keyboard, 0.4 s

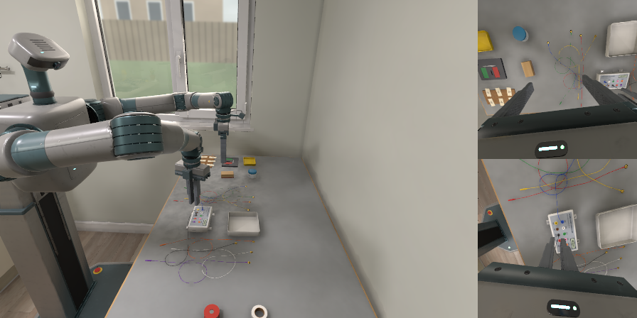R -167 576 824, 0 100 -1, 93 0 -37, 15. L -63 478 1079, 0 100 0, 5 0 -100, 128. Camera 676, 1 42 91, 100 -2 0

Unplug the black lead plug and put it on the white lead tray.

R> d1 f18 s1
